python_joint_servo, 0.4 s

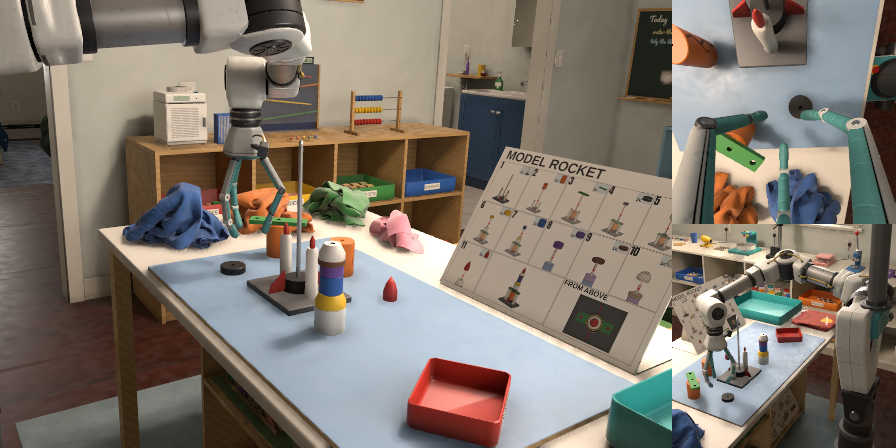R joints 102 16 -113 81 -79 71 95, 551 34 92, 1 1 -100, -84 55 0, 58, tips 0 -35 200, 31 18 200, -31 18 200. Torso joints 319. Camera -2 -1073 456, 55 79 -27, 83 -56 4
arm.servo_j([1.784, 0.283, -1.967, 1.421, -1.372, 1.238, 1.654])
arm.gripper.move(0.058)
arm.move_thumb(0.000, -0.035, 0.200)
arm.move_index(0.031, 0.018, 0.200)
arm.move_middle(-0.031, 0.018, 0.200)
torso.move(0.319)

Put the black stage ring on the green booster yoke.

arm.servo_j([1.773, 0.298, -2.039, 1.517, -1.404, 1.160, 2.320])
arm.gripper.move(0.059)
arm.move_thumb(0.000, -0.036, 0.200)
arm.move_index(0.030, 0.018, 0.200)
